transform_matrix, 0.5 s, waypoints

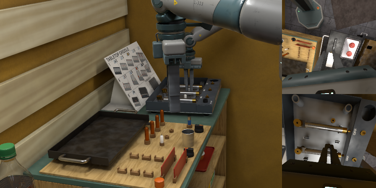R 365 -682 910, 0 0 -100, -95 31 0, 12. L 542 327 1199, 0 0 -100, 0 100 0, 28. Base. Camera 629 1234 1528, -1 -95 -31, -100 3 -6
right matrix: -0.305 -0.952 0.001 0.365 -0.952 0.305 -0.003 -0.682 0.003 -0.002 -1.000 0.910; gripper: 0.012
left matrix: -1.000 0.000 0.000 0.542 0.000 1.000 0.005 0.327 0.000 0.005 -1.000 1.199; gripper: 0.028
base: 0.000 0.000 0.000

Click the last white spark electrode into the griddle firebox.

right matrix: -0.305 -0.952 0.002 0.366 -0.952 0.305 -0.002 -0.682 0.001 -0.002 -1.000 0.916; gripper: 0.028
left matrix: -1.000 0.000 0.000 0.542 0.000 1.000 0.005 0.328 0.000 0.005 -1.000 1.199
